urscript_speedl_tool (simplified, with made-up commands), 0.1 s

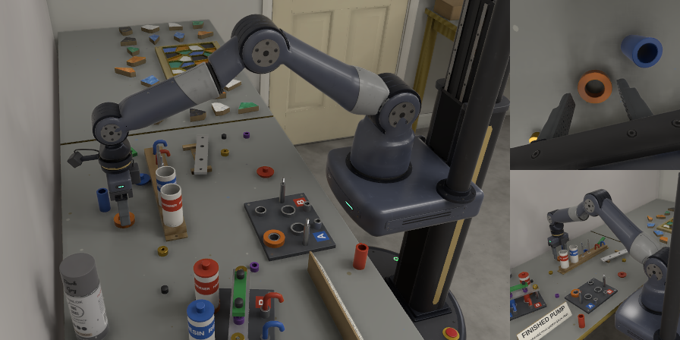R -279 775 943, 0 100 0, -29 0 96, 58. Base. Camera 808, 1 57 82, 100 -2 0

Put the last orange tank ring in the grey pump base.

speedl(in_tool([0.000, -0.003, 0.057, 0.00, 0.00, 0.00]), a=5)
rq_move(120)
set_base([0.000, 0.000, 0.00])
